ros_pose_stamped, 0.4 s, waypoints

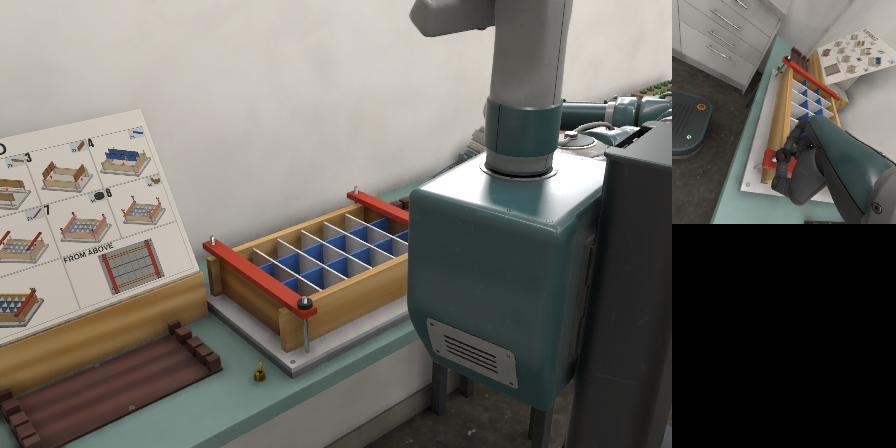R 329 -355 105, 0 0 -100, 43 90 0, 9, tips 17 30 106, 18 64 107, 6 45 64, -10 42 57, -22 41 52. Base. Camera -253 630 660, 60 -67 -43, -76 -65 -3
pose: {position: {x: 0.3287, y: -0.3552, z: 0.1046}, orientation: {x: 0.219, y: 0.976, z: 0.001, w: 0.001}}
gripper: {position: 0.0091}
thumb: {thumb_x: 0.0175, thumb_y: 0.0302, thumb_z: 0.1059}
index: {index_x: 0.0181, index_y: 0.0639, index_z: 0.1074}
middle: {middle_x: 0.0063, middle_y: 0.0448, middle_z: 0.0644}
ring: {ring_x: -0.0104, ring_y: 0.0420, ring_z: 0.0573}
little: {little_x: -0.0216, little_y: 0.0411, little_z: 0.0522}
base: {forward: 0.0000, left: 0.0000, turn_left: 0.000}

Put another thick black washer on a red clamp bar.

pose: {position: {x: 0.3276, y: -0.3561, z: 0.1018}, orientation: {x: 0.219, y: 0.976, z: -0.002, w: 0.000}}
gripper: {position: 0.0048}
thumb: {thumb_x: 0.0179, thumb_y: 0.0322, thumb_z: 0.1047}
index: {index_x: 0.0188, index_y: 0.0598, index_z: 0.1058}
middle: {middle_x: 0.0063, middle_y: 0.0439, middle_z: 0.0643}
ring: {ring_x: -0.0106, ring_y: 0.0422, ring_z: 0.0570}
little: {little_x: -0.0212, little_y: 0.0411, little_z: 0.0521}
base: {forward: 0.0000, left: 0.0001, turn_left: 0.000}
